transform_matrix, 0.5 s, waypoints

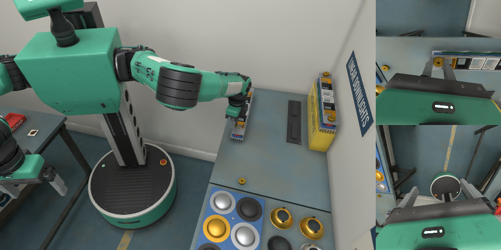R 577 39 1115, 0 0 -100, 0 -100 0, 110. L 173 606 887, 0 0 -100, -88 48 0, 26. Base. Camera 880 430 1633, -69 -2 -72, 3 100 -6
right matrix: 1.000 -0.001 -0.002 0.577 -0.001 -1.000 -0.002 0.039 -0.002 0.002 -1.000 1.115; gripper: 0.110
left matrix: -0.483 -0.876 0.001 0.173 -0.876 0.483 0.003 0.606 -0.003 0.001 -1.000 0.887; gripper: 0.026
base: 0.000 0.000 0.000

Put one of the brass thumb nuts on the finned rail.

right matrix: 1.000 -0.001 -0.002 0.577 -0.001 -1.000 -0.003 0.039 -0.002 0.003 -1.000 1.115
left matrix: -0.482 -0.876 0.008 0.182 -0.876 0.482 0.004 0.624 -0.007 -0.005 -1.000 0.880; gripper: 0.022
